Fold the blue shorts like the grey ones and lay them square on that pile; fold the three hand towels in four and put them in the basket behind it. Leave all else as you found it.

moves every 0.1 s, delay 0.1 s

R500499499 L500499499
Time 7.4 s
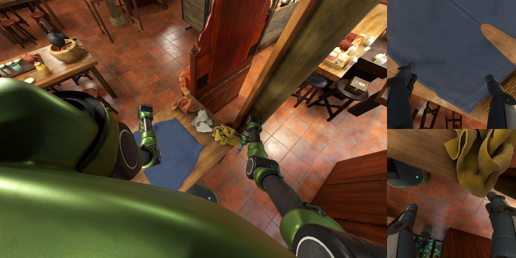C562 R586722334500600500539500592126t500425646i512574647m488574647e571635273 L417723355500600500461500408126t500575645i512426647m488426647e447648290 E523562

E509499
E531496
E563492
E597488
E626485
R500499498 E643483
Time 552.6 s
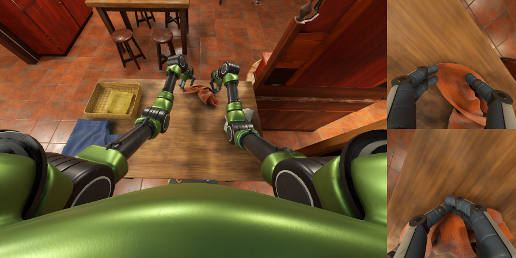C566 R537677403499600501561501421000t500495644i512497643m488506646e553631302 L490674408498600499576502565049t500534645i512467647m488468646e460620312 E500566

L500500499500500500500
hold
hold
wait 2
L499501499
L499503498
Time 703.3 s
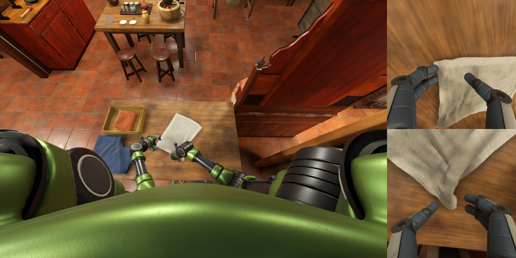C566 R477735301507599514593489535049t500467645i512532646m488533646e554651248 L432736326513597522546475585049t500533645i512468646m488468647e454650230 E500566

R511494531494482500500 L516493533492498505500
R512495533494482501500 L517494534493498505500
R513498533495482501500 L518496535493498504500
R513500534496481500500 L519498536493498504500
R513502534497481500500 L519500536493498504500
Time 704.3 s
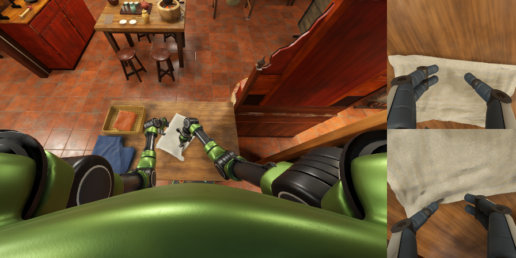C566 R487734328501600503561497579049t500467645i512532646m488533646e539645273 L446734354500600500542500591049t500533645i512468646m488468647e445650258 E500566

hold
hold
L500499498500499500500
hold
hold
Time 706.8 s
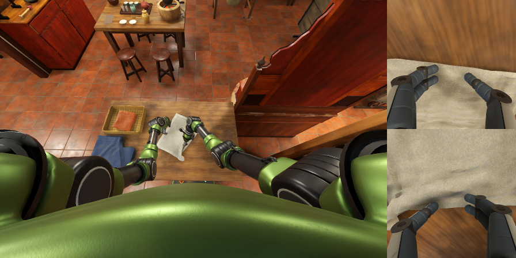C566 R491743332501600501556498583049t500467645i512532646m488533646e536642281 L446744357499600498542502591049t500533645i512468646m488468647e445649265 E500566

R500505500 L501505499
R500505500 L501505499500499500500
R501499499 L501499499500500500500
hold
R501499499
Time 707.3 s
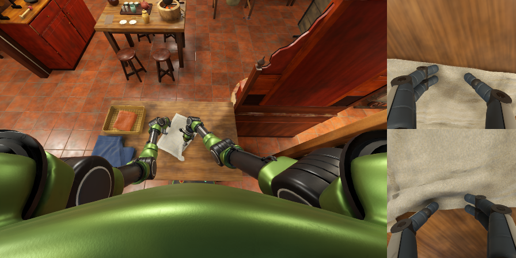C566 R491745333500600501556498583048t500467645i512532646m488532646e535640284 L446745358500600498542502591048t500533645i512468646m488468647e444649266 E500566

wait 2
Rt500501500
hold
L500500499
R501501499 L500501499
hold
R501501499 L500502499
hold
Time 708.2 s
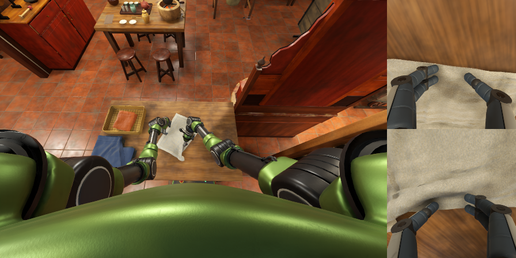C566 R491745332501600501556499583048t500467645i512532646m488532646e536641283 L446745357500600498542502591048t500533645i512468646m488468646e444649266 E500566

Rt500501501m500500501
R501502499 Lt500501500
Rm500499501 Lt500501501i500501501
R501502499500500499500
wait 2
Rt500501500
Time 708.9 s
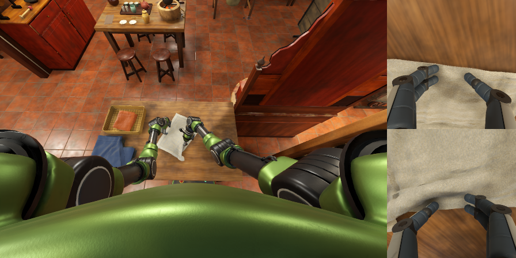C566 R491745333501600501556499583048t500467646i512532646m488532647e535640284 L446745358500600499542501591048t500533646i512468647m488468646e444649266 E500566

R502501498
R503501498500499500500
R505501497500498500500t500501499m500500499 Li500500499
R508501495500496500500 Lt500502500
R510501494500496500500
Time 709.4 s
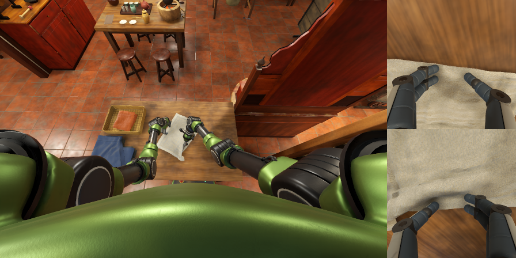C566 R492745332501600501555499584047t500468646i512532646m488531647e536641283 L446745358500600499542501591048t500533646i512468647m488468646e444649266 E500566

R511501494500495500500t500499500
R511501494500495499500
R511501495500495499500
R510501495500496499500 L501501499
R508502496500497500500m500500501 Li500500501m500501501
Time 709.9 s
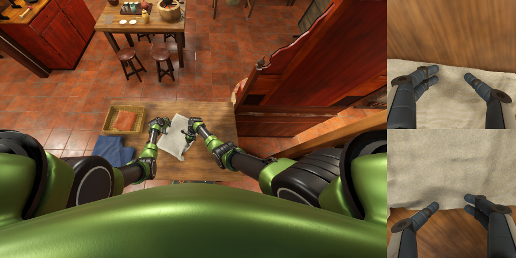C566 R496745330501600501549499587047t500467645i512532646m488532646e538642280 L446745358500600499542501591048t500533645i512468646m488468646e444649266 E500566

R506502497
hold
Rt500499501i500500501
hold
Rm500501500 Li500499500
hold
Rt500505500i500494500m500495500 Lt500496500i500505500m500506499
Lt500495500
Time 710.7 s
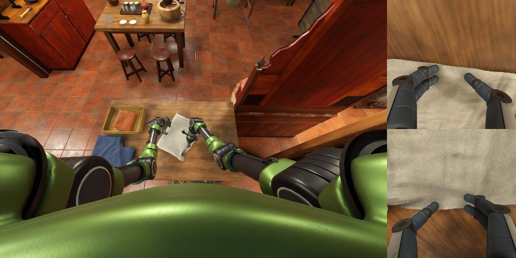C566 R497745330500600501547499588047t500467646i512532647m488531647e539643279 L446745358500600498542502591048t500533645i512468647m488468647e445649266 E500566

Rt500505500
Rt500506500i500494500m500495500 L501502498t500495500i500505500m500505500
R501502498i500494500m500495500 Lt500495500i500505500m500505500
Rt500506500i500494500m500495500 L500502498t500495500i500505500m500505500
Rt500505500i500494500m500495500 Lt500495500i500505500m500505500
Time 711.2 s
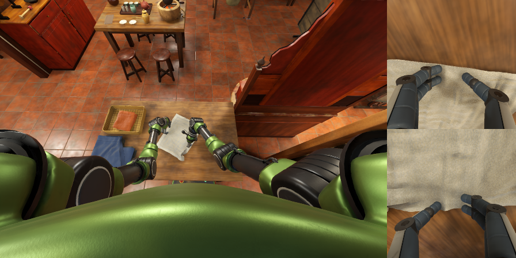C566 R497745330500600501547499588034t500473646i512524647m488525647e539643279 L446745358500600499542501591035t500527645i512475647m488475647e444649266 E500566

Rt500505500i500494500m500495500 Lt500495500i500505500m500505500
Rt500505500i500494500m500495500 Lt500495500i500505500m500505500
Rt500505500i500494500m500495500 Lt500495500i500505500m500505500
Rt500505500i500494500m500495500 L501503498t500495500i500505500m500505500
Rt500505500i500494499m500495500 Lt500495500i500505500m500505500
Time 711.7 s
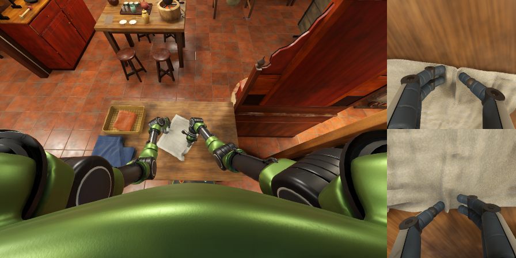C566 R497745330501600501547499588022t500479646i512518647m488519647e539643279 L446745358500600499542501591024t500522645i512481647m488481647e444649266 E500566

Rt500505500i500494499m500495500 L501502498t500495500i500505500m500505500
Rt500505500i500494500m500495500 Lt500496500i500505500m500505500
Rt500506500i500495500m500495500 Lt500496500i500505500m500505500
Rt500506500i500495500m500495500 Lt500495500i500505500m500505500
Rt500506500i500494500m500494500 Li500505500m500505500
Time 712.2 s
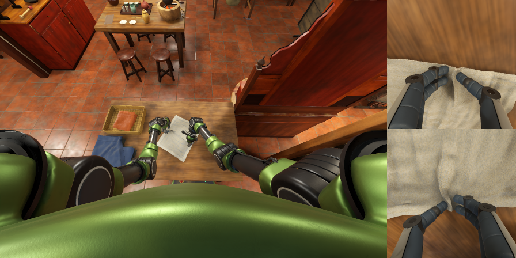C566 R497745330501600501547499588010t500485646i512511647m488513647e539643279 L446745358500600499542501591012t500516645i512487647m488487647e444649266 E500566

Rt500506500i500494500m500494500 Lt500495500i500505500m500505500
Rt500506500i500494500m500494500 Lt500499500i500506500m500506500
R502502498t500501499i500493499m500493499 Li500506500m500506500
Ri500497499m500492499 Lt500500499i500506499m500506499
R502502498t500512495i500490496m500492496 Li500506499m500507499
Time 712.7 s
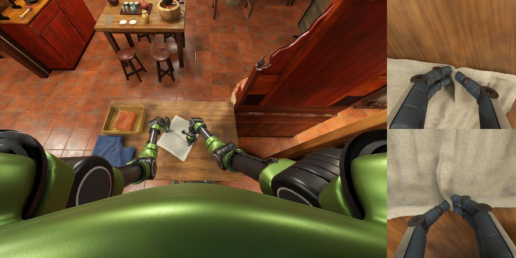C566 R497744330501600502547498588003t500488647i512508648m488508648e539643279 L446744358500600499542502591005t500515646i512493647m488493647e444649266 E500566

R501502498t500525488i500482490m500483491 L500502499i500506499
Rt500535479i500473484m500475485 Lt500492497i500505497m500506497
Rt500536477i500472483m500473484 Lt500479490i500514492m500514492
Rt500535477m500474485 Lt500468482i500522486m500523486
Lt500467480i500524485m500524485
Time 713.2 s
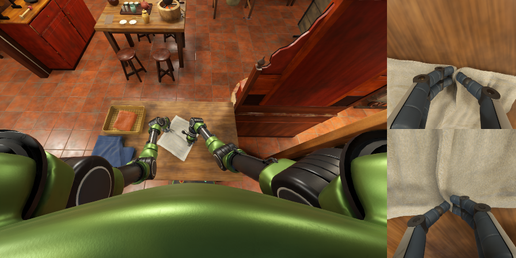C566 R497745330501600501547499588000t500490646i512506647m488506646e539643279 L446745358500600498542502591001t500515645i512497646m488496646e444649266 E500566

R501502499
L501501498i500523486
L501502498
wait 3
R500501499
L501503498
R500502499
L501502498
hold
hold
R500501499
L502503498
hold
R500502499 L502502498
L501502498
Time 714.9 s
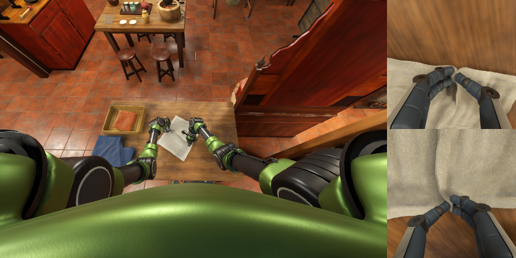C566 R497745330501600501547498588000t500490646i512506647m488506646e539643279 L446745358499600499542502591000t500513644i512497645m488497645e444649266 E500566

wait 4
R500495499501500499500 L501496498501500500500
R500487499502499499500 L501488498
R500475499504499498500 L501476498503500499500
R500466498505500497500 L501465499504501498500
R500460498506500496500t500533478 L502459498504501497500
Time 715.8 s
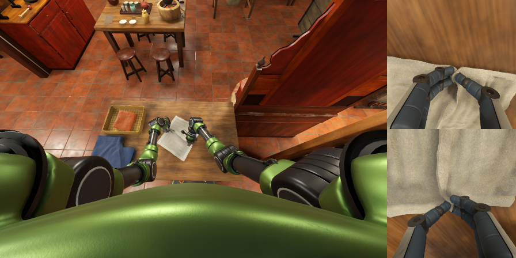C566 R497741329502600503547496588000t500491645i512506647m488505646e540645275 L447742357500600500542501591000t500513644i512497645m488497645e445649262 E500566

R501458498506500496500 L502457498504501497500
R502458500507500496500 L504458500504501498500
R504459502508500496500 L505458502505501498500
R506460504510501495500 L507459505506502497500
R508460505511501494500 L508459506506502497500
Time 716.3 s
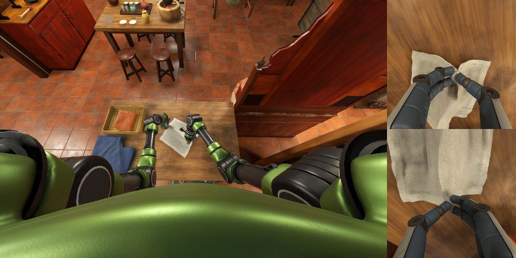C566 R498725330507599513546486588000t500491645i512506647m488505646e544648266 L448725358503600506543493590000t500513644i512497645m488497645e445651255 E500566

R509460506512501493500 L510460506506502496500
R511461507512501493500 L512460507507502496500
R514463510512501493500 L514463510507502496500i500523487
R517467512513501493500 L518466513507502496500
R522473516513501493500 L522473517507501496500
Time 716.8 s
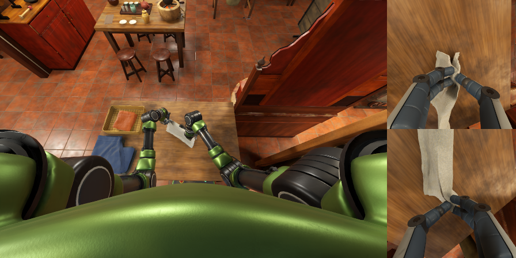C566 R501709333516595528545468583000t500491645i512506647m488506646e547650259 L452709361508599515545483587000t500513644i512498645m488497645e446651251 E500566

R526479520513500493500 L526479520508501496500
R530486523512500493500 L529485523508501496500
R530490523511500493500 L531489524508501496500m500523487
R527493520510500494500 L527492521507501496500
R521495515508500496500 L521495515506501497500
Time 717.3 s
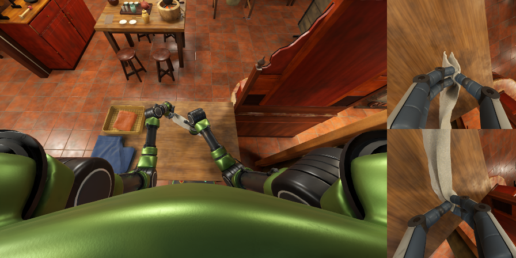C566 R512700342525586544541450576000t500492645i512506647m488506646e549650257 L462700370514596525546472584000t500514644i512498645m488498645e446651255 E500566

R513497509505500497500 L513496509
hold
hold
hold
hold
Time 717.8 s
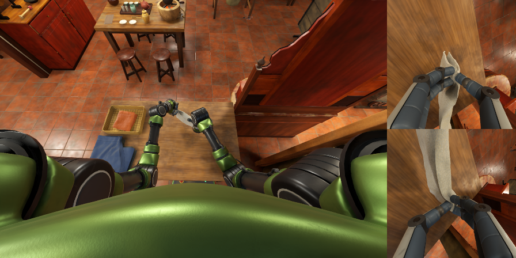C566 R517699347528582550539443572000t500492645i512506647m488506646e550650256 L468699374516594529546466582000t500514644i512498645m488498645e446650257 E500566

hold
hold
hold
hold
hold
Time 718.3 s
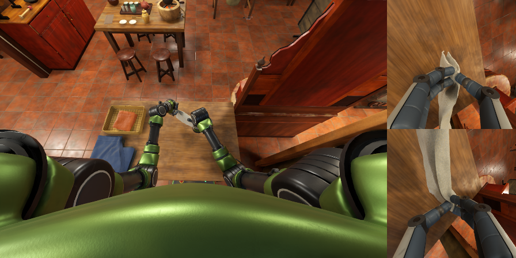C566 R517699347528582550539443572000t500492645i512506647m488506646e550650256 L468699374516594529546466582000t500514644i512498645m488498645e446650257 E500566

hold
hold
hold
hold
hold
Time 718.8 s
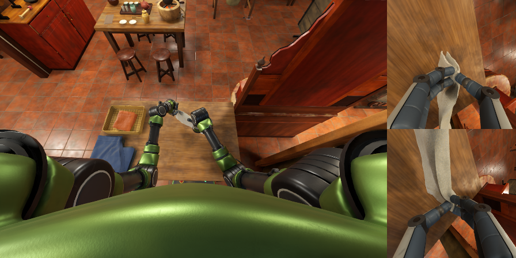C566 R517699347528582550539443572000t500492645i512506647m488506646e550650256 L468699374516594529546466582000t500514644i512498645m488498645e446650257 E500566

hold
hold
hold
hold
hold
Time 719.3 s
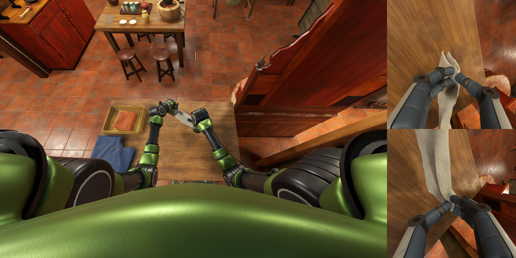C566 R517699347528582550539443572000t500492645i512506647m488506646e550650256 L468699374516594529546466582000t500514644i512498645m488498645e446650257 E500566

hold
hold
hold
hold
hold
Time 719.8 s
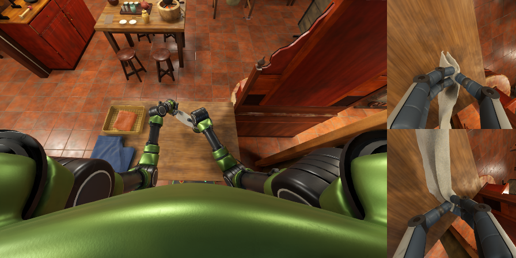C566 R517699347528582550539443572000t500492645i512506647m488506646e550650256 L468699374516594529546466582000t500514644i512498645m488498645e446650257 E500566

hold
hold
hold
hold
hold
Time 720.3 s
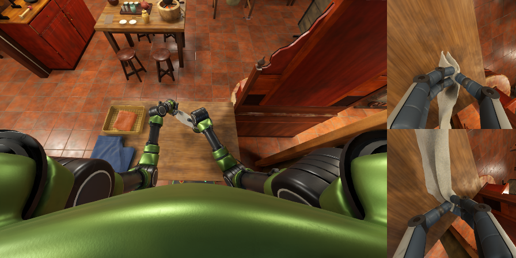C566 R517699347528582550539443572000t500492645i512506647m488506646e550650256 L468699374516594529546466582000t500514644i512498645m488498645e446650257 E500566

hold
hold
hold
hold
R498503495 L498503495501500499500
R496507491 L496507491502500499500
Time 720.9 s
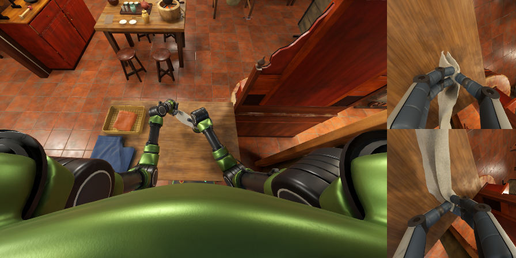C566 R517699347528582550539443572000t500492645i512506647m488506646e550650256 L468699374516594529546466582000t500514644i512498645m488498645e446650257 E500566

R493513484501501500500 L492513485504500498500
R490517480 L489517481505500498500
R488520477 L487520477505500498500
R487521476500500501500 L487521476505500498500
R487522475 L487521476504499498500
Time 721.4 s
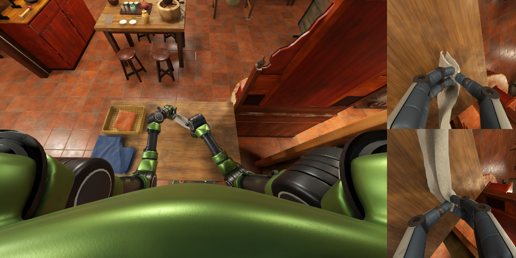C566 R513706339529581550540442571000t500492645i512506647m488506646e552651252 L463706367519592535545460580000t500514644i512498645m488498645e446651248 E500566

R487521476500500501500 L487521475504500497500
R487521476 L487521475504500497500
R487521475 L487521475504500498500
R487520475 L486521475504500498500
R487520475 L486520475504500498500
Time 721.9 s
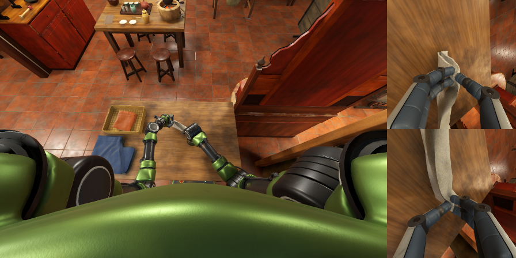C566 R508714331528582550540442571000t500492645i512506647m488506646e554651249 L459714358522589539543455578000t500514644i512498645m488498645e446651240 E500566

R487520475 L486520474504500498500
R487521475 L487520475504500498500
R487520475 L487521475504500498500
R487520475 L487520475504500498500
R487520475 L487520474503500498500
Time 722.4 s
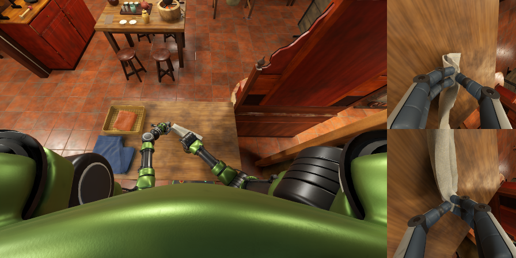C566 R503722321528582550540442571000t500492645i512506647m488506646e555651246 L453723349525586544542450576000t500514644i512498645m488498645e448651233 E500566

R487520475 L486519475503499499500
R487520474 L487520474503500499500
R487520474 L487520474503500499500
R487520474 L487520474
R486519475 L486520474502500499500
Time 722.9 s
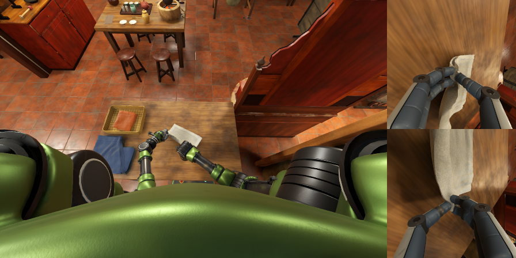C566 R497731311528582550540442571000t500492645i512506647m488506646e555651246 L447731339526584548541446573000t500514644i512498645m488498645e451650230 E500566

R486519475 L486520474502500499500
R487519475 L487519475502500498500
R489517478 L489517479502500499500
R492513483 L491513483502500499500
R495507489
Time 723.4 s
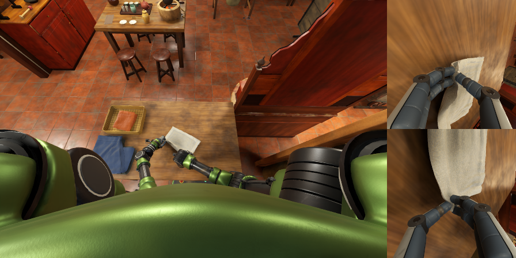C566 R492739301528581551540442571000t500492645i512506647m488506646e554651247 L442739329528582550540443572000t500514644i512498645m488498645e455650230 E500566

L498503494
hold
hold
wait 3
R499500498 L499499498
R498500496t500525485i500480489m500482490 L498499496t500475486i500515491m500515491
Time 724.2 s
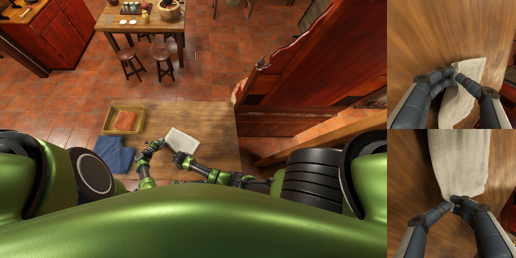C566 R491740299528582550540442571000t500492645i512506647m488506646e553651247 L441740327528582550540442571000t500514644i512498645m488498645e455650231 E500566

R497500495t500501496i500503497m500504498 L498499495t500496496i500493499m500493499
R498499494t500477501i500525500m500525501 L498499494t500518501i500474502m500474502
R498499494t500470501i500526500m500527501 L498498494499500500500t500524501i500467502m500467502
R498499494t500468502i500530500m500530501 L497498494t500526502i500466501m500467501
R498499495t500485501i500516500m500516500 L497498495t500513500i500482500m500483500
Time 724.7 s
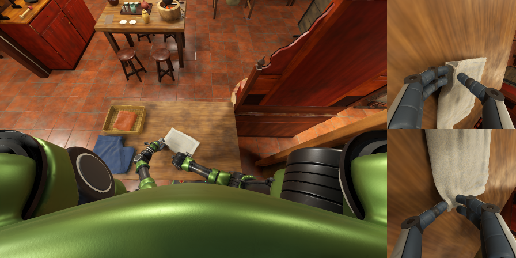C566 R490740297528582550540442571037t500471645i512526647m488526647e553651247 L440740325528582550540443572038t500530645i512474647m488474647e456650231 E500566

R497499495t500496500i500507500m500506500 L497498495t500504500i500494500m500494500
R497498495 L498498495
R497498494m500499500 L498498494
R498498494 L498498494i500501500
R498498494 L498498494
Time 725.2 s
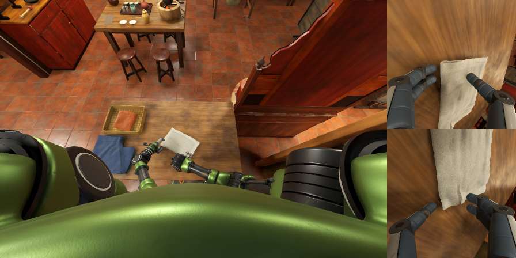C566 R488740295528582550540442571057t500462646i512537647m488536647e553651247 L439740323528582550540443572057t500538645i512463647m488463646e458649230 E500566

R498498494 L498498495
R498498494 L498498495
R498499494 L497498494
R498499495 L497498494
R497498495 L498498494
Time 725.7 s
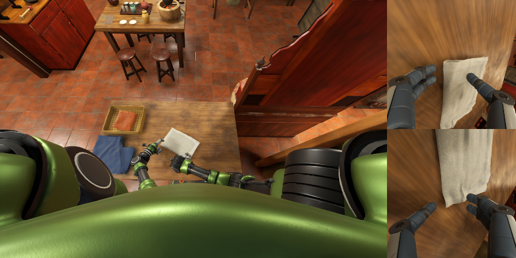C566 R488739294528582550540442571057t500462646i512536647m488536647e553651247 L438739322528582550540443572057t500538645i512463647m488464646e459649230 E500566

R497498495 L498498495
hold
L499499498
hold
hold
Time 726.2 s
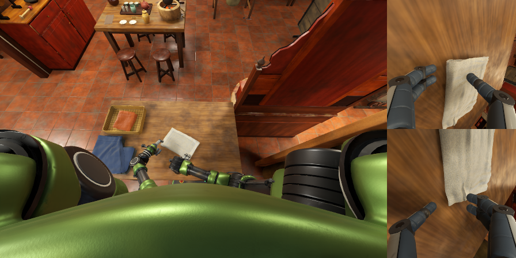C566 R487739292528582550540442571057t500462646i512536647m488536647e553651247 L437738320528582550540443572057t500538645i512463647m488464646e460649230 E500566

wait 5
R501494499497500501500 L501494501498501502500
R501487499495501503500 L502488503494501504500
R502478500491501505500 L504479505490502506500
R502472501489502507500 L506472508487503508500
R499472503489505507500 L511472512487506509500
